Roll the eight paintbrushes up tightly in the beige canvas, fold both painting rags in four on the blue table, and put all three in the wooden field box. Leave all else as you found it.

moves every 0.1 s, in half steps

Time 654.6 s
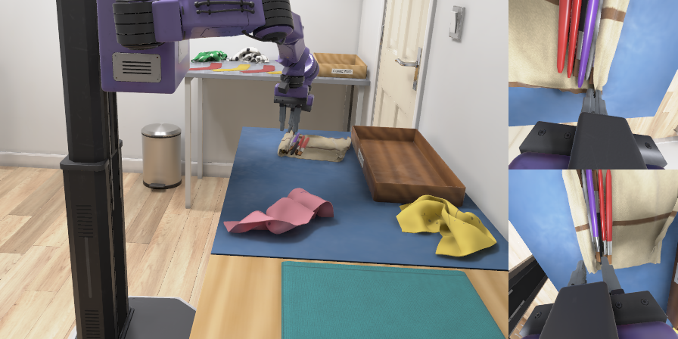C519 R529603639500600500599500485031e509517563 L534617684486599500403486518002e495495701

L493486498e489494509
L493486498e489494509
L493488498e491492505
L494490500
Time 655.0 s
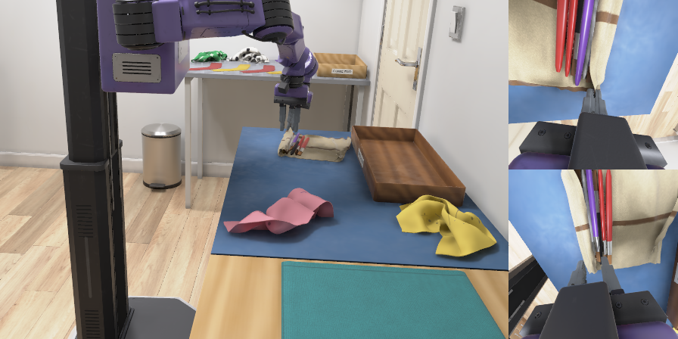C519 R529603639500600500599500485031e509517563 L533614683486599500403486518002e493493702

L497494500
hold
hold
hold
L497498500
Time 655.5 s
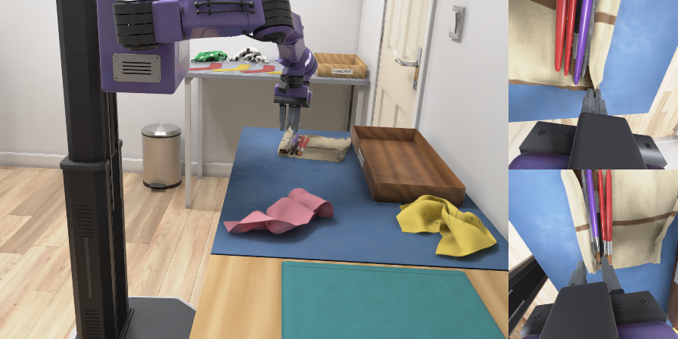C519 R529603639500600500599500485031e509517563 L533614683486599500403486518002e493492702

L494494500
L492488499500498497500
L486484499500498494500
L482484500501498492500
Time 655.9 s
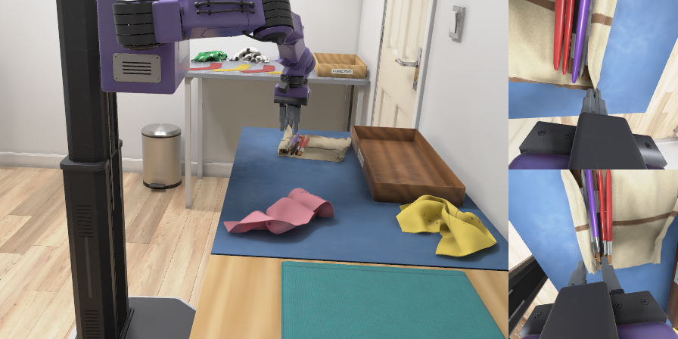C519 R529603639500600500599500485031e509517563 L531612683488599501402488518002e491490702

L477484501501498492500
L473490502501496492500
L473496502499494490500
L471500504499494490500
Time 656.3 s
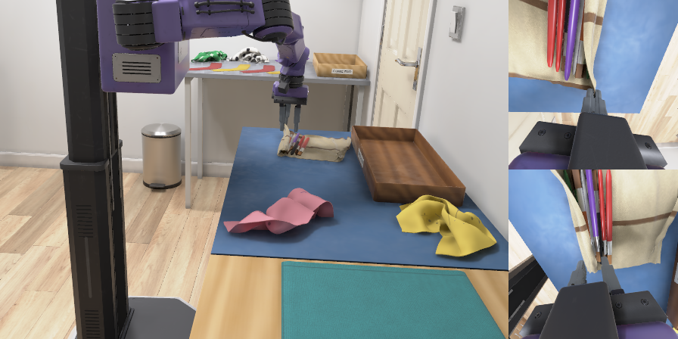C519 R529603639500600500599500485031e509517563 L527610684494600500401494515002e488486703

L471502504499494490500
L470502505501494492500
L470500505501494492500
L469500503500494494500
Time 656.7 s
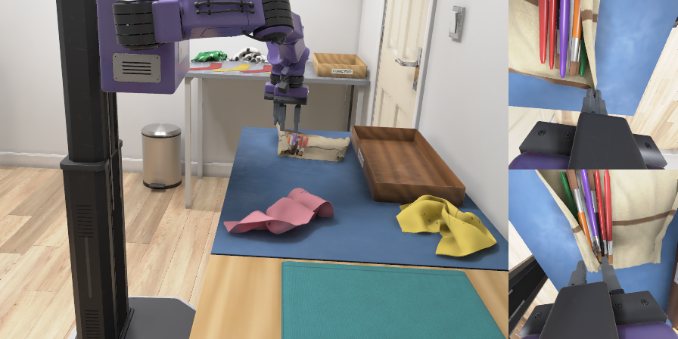C519 R529603639500600500599500485031e509517563 L522611685499600500401499512002e486482702

L469500503500494497500e489486499
L467502505500494500500e492490499
L467502505500492500500
L470502505500492500500
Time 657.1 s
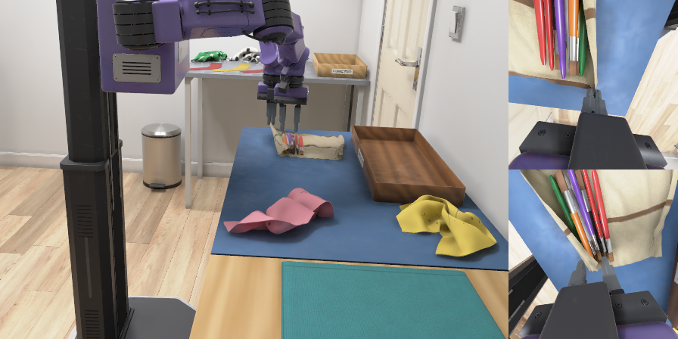C519 R529603639500600500599500485031e509517563 L516611685500600500400500508002e485480701

L473502502
L480500501500496500500
L486500502500496500500
L491500502
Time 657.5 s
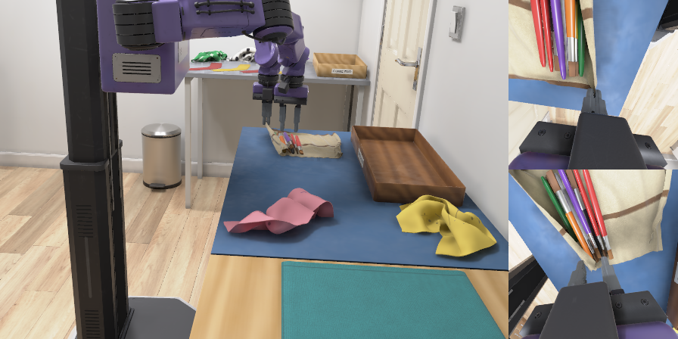C519 R529603639500600500599500485031e509517563 L513611686500600500400500505002e484478699

hold
hold
hold
R496504498500496500500
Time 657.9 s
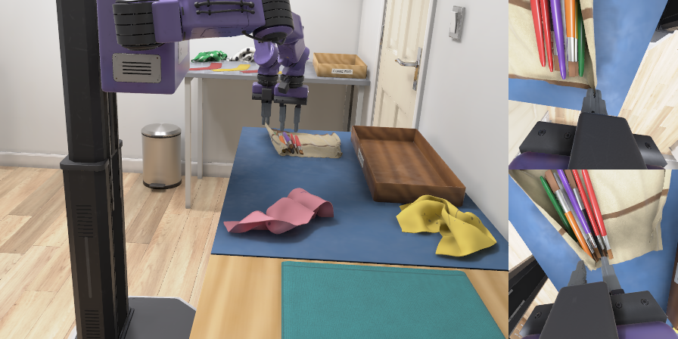C519 R529603639500600500599500486031e509517563 L513611686500600500400500504002e484478699

R492508499500492500505
R487514498500486500500e503516495
R483518496500482500503e503516492
R482520494500478500500
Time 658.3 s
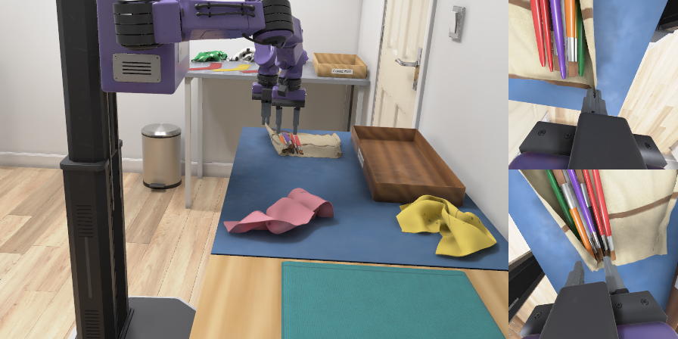C519 R526605638500600500600500494039e509519562 L513611686500600500400500504002e484478699

R480520496500476500504
R480520496500476500500
R482520497500478500500
R483518496500480500500
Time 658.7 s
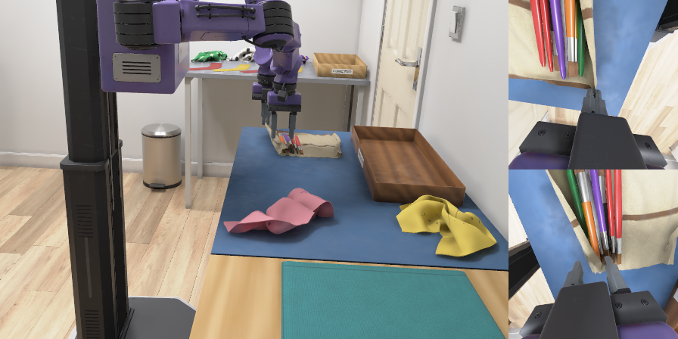C519 R523609638500600500600500507043e509521562 L513611686500600500400500504002e485478699

R486514496500484500500
hold
hold
hold
R500500497
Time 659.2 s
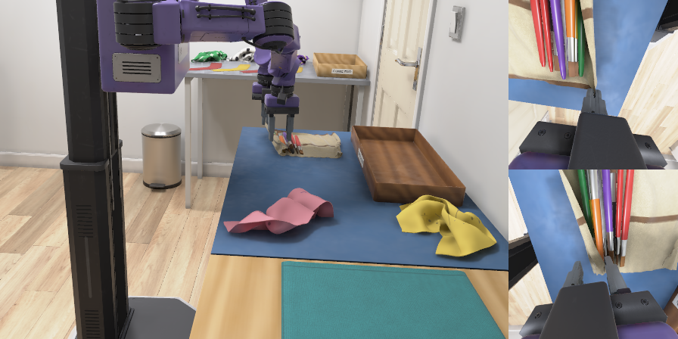C519 R522610637500600500599500513043e510521561 L513611686500600500400500504002e485478699

R500502494500500497497
R504502489501502492500
R504504483501502489500
R507506481499502487500
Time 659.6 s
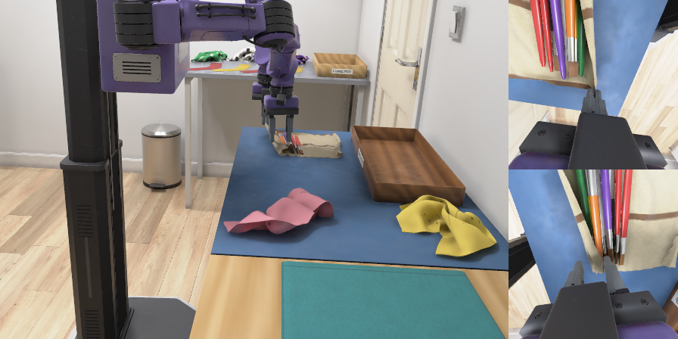C519 R522610636503600500599497513040e510520560 L513611686500600500400500504002e485478699

R509510479499502487496
R511514480499502487500
R513516481499502487496e502496493
R512520484498502486500e502504496
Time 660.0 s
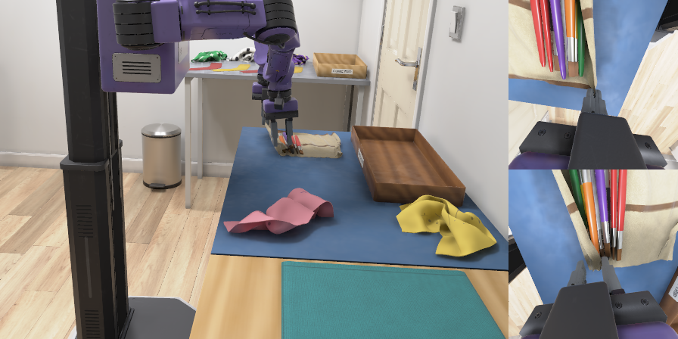C519 R524613633511599500599489511032e510518559 L513611686500600500400500504002e485478699

R509522486498502486500e500506500
R505520490498502489500e498502504
R502518496501502492496
R502512499500502497500
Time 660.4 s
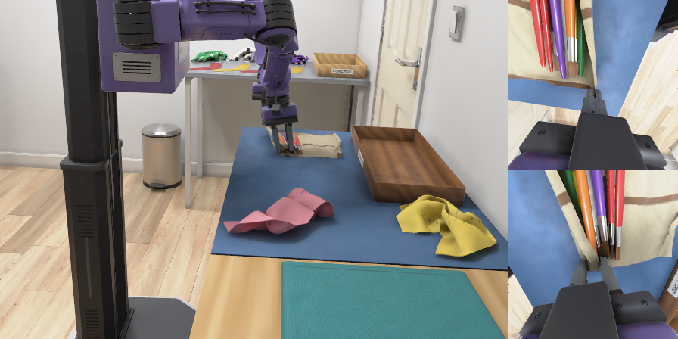C519 R525616631518598499598482510028e510519559 L513611686500600500400500504002e485478699

R500506500500500503496
R499504498500500506500
R500502500501500507496
R500502500501500507500
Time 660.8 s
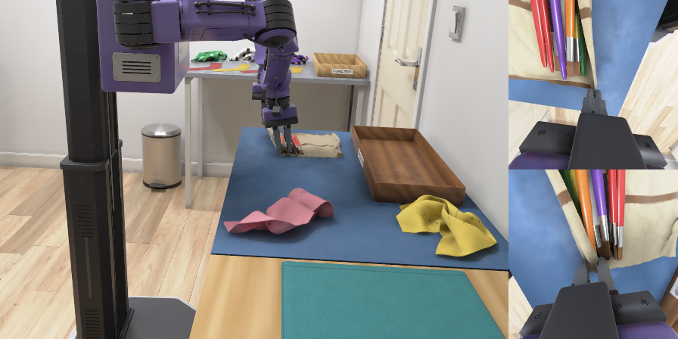C519 R525617631516599499598484510020e510520559 L513611686500600500400500504002e485478699

R500500500501500507496
R499500498499500508500
R500500500501500507496
R500502500
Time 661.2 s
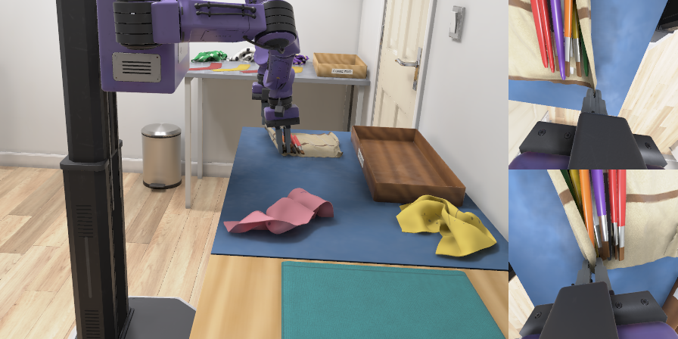C519 R525617631512599499599488510012e511521558 L513611686500600500400500504002e485478699

R500502500500500503497
hold
R500500500500500500497
hold
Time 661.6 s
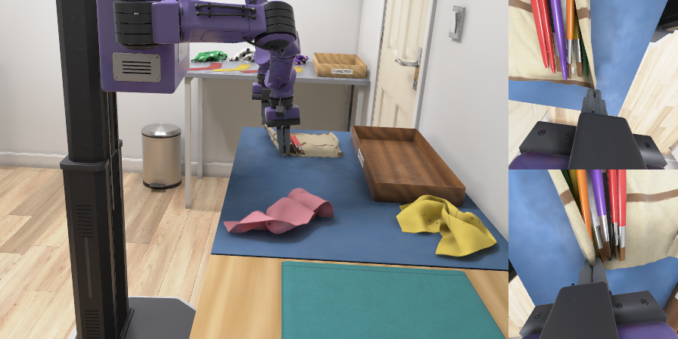C519 R525617631511599499599489510006e511521558 L513611686500600500400500504002e485478699

hold
hold
hold
hold
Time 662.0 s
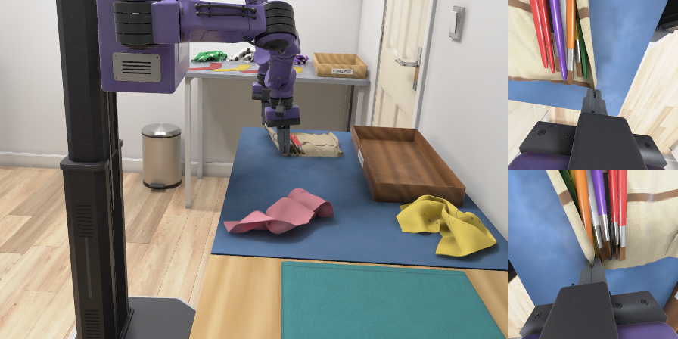C519 R525617631511599500599489510005e511521558 L513611686500600500400500504002e485478699

hold
R499498498 L502500499
R499494498500502503500
R496490498 L503500497500498500500
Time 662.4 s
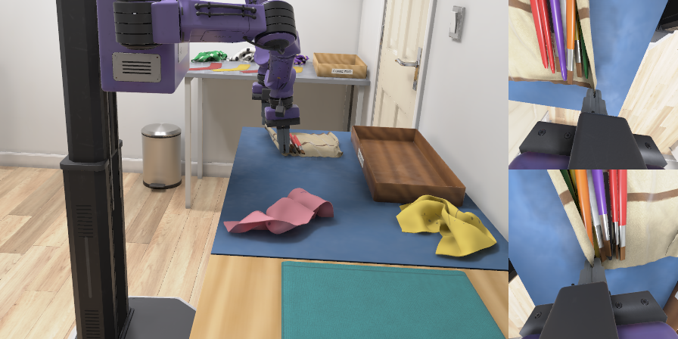C519 R525617631511599500599489510005e511521558 L513611686500600500400500504002e485478699

R492486499500504503500
R489486499 L503500497500496500500
R489486499500502503500 L503500497
R486486499500502503500 L503500497
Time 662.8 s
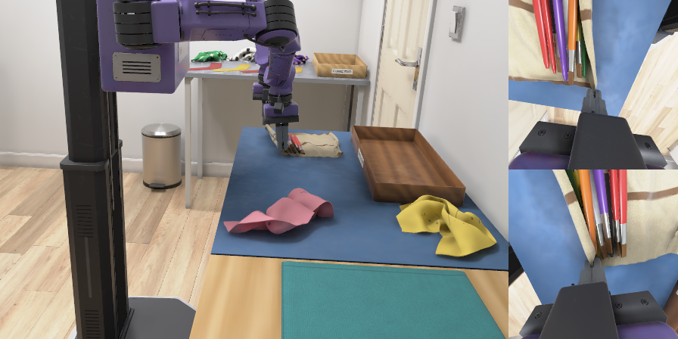C519 R524615631509600499599491508005e511519558 L513611685500600500400500503002e485478699

R486488499501502504500 L503500497500498500500
R486490499
R489492499500504503500 L502498499500498500500
L502498499500498500500
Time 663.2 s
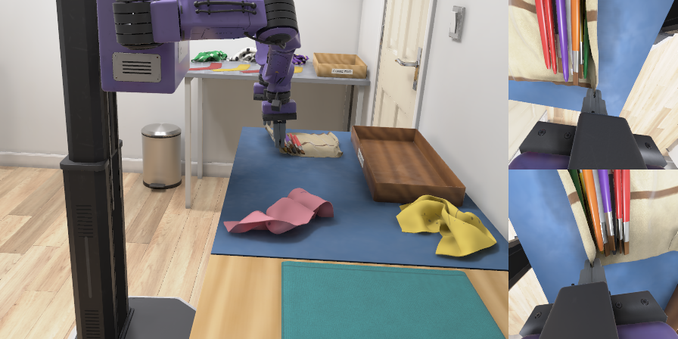C519 R522613630507600500600493507005e511518557 L514611685500600500400500502002e486478699

hold
hold
hold
hold
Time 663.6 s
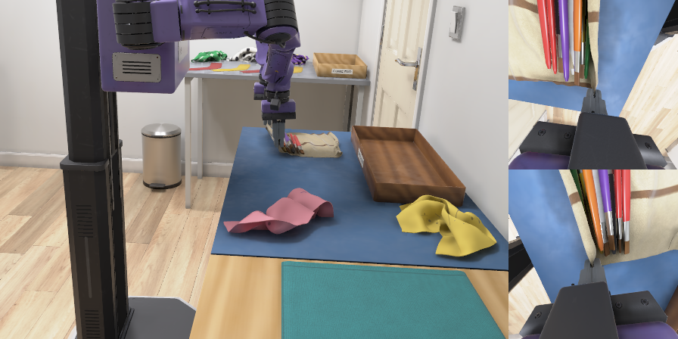C519 R521613630507600499600493506005e511518557 L514611685500600500400500501002e486478699

hold
hold
hold
hold
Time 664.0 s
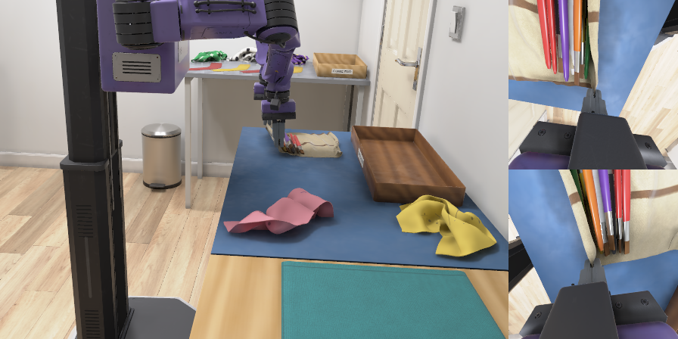C519 R521613630507600499600493506005e511518557 L514611685500600500400500501002e486478699

hold
hold
hold
hold
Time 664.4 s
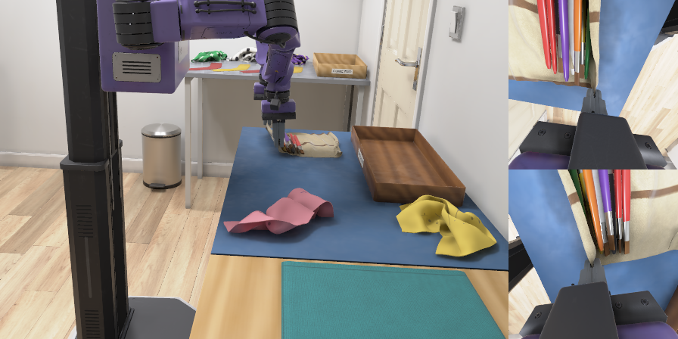C519 R521613630507600499600493506005e511518557 L514611685500600500400500501002e486478699

hold
hold
hold
hold
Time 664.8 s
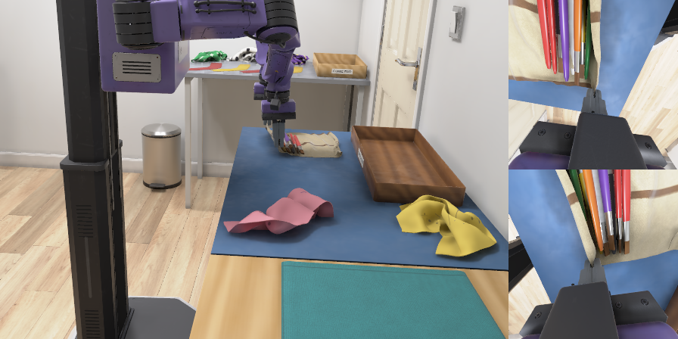C519 R521613630507600499600493506005e511518557 L514611685500600500400500501002e486478699

hold
R499500498 L499500498
R497502497 L499502496498500501500
R493502492 L499502493497500500500
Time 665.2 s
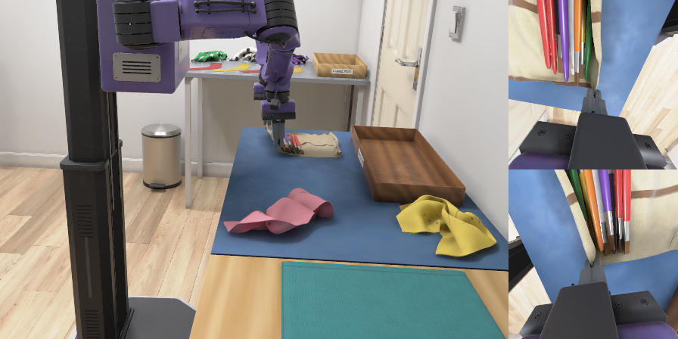C519 R521613630507600499600493506005e511518557 L514611685500600500400500501002e486478699

R491504489501502502500 L499502490496500501500
R488504486e504502483 L498502486494500502500
R487504482501504502500 L498504483494500502500
R486504481501504502500 L499504480493500501500
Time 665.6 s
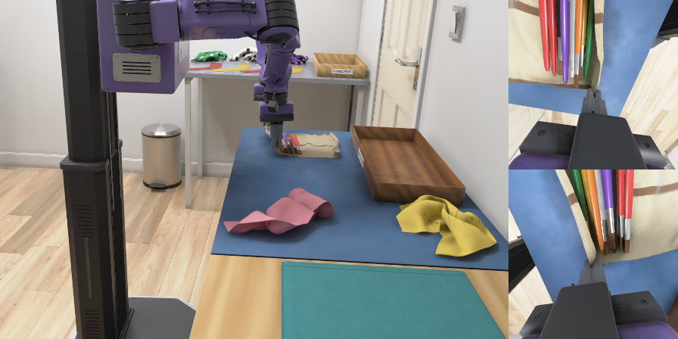C519 R519613628506600500600494505005e511518555 L514612683499600497400499501002e485480701

R487504479500504503500 L497502479493500501500
R486504478500504503500 L497502479491500502500
R486504478500504503500 L497502479
R487502479500504503500 L497502479494500502500
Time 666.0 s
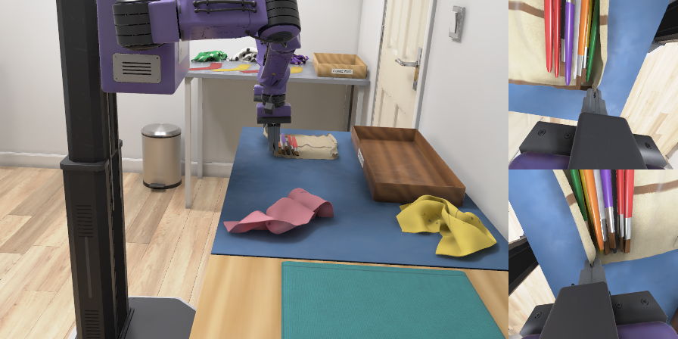C519 R517614625505600500600495502005e512516552 L513612679498600493400498501002e484481703

R489502478 L497500479494502502500
R490502477500504503500 L497500479494502502500
R487502476500504503500 L497500479494502502500
R489502478500504503500e504504478 L496502477494502502500
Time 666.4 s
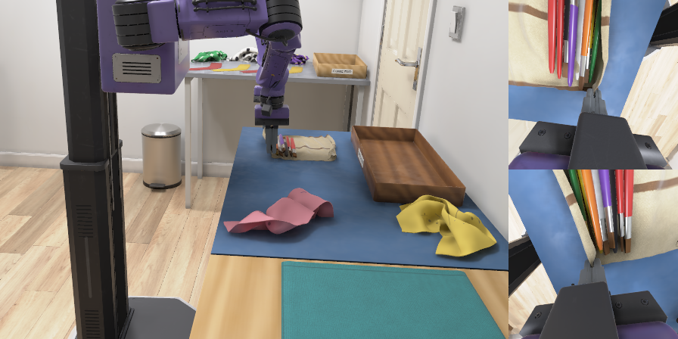C519 R515614621504600500600496500005e512515550 L513612676496599490400497502002e484483704

R489502478500504503500e504502478 L496500477e502508506
R490502477500504503500 L496500477494500502500e502508506
R490502477500504503500 L497500476494500500500e500508506
R490500477500502503500 L497500476493502501500e501508504
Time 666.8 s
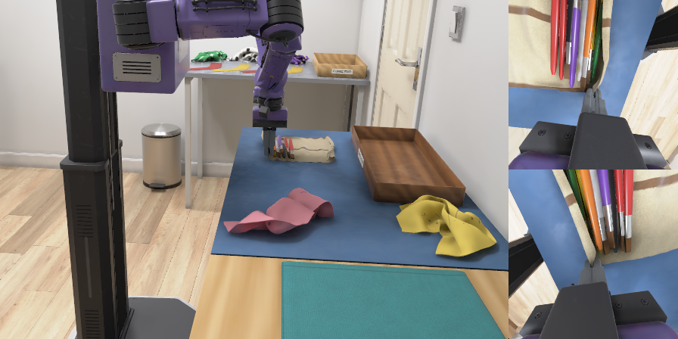C519 R513615617502600500600498498005e513515546 L512612672495599487400496503002e485484704

R490500477500502503500 L497500476e503508503
R492502478500502503500 L497500479496502501500e503506500
R493502480500504503500 L497500481496500501500
R495500486 L497500487
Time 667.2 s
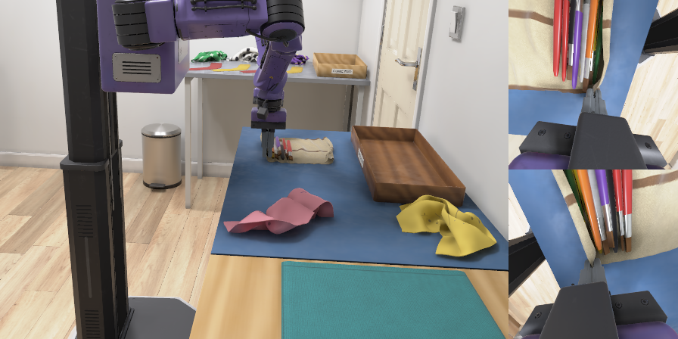C519 R512615613501600500600499496005e513515543 L512612668495599484400495504002e485485705

R496500490 L498500491
L499500496498500501500
L500500497
hold
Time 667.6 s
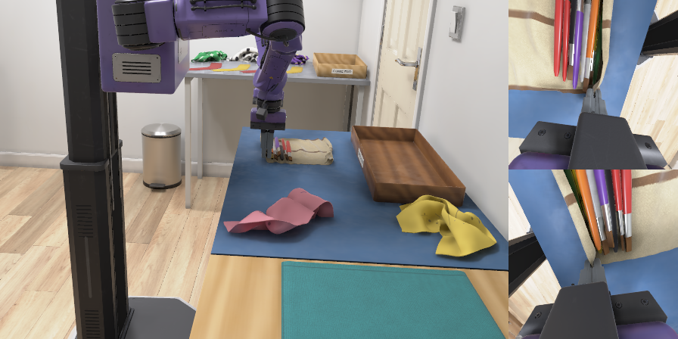C519 R512615612500600500600500496005e513514542 L512613667494598483400495504002e485485705

hold
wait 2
R500498500
R502496499501500502500 L502498499
R504494499 L504494499
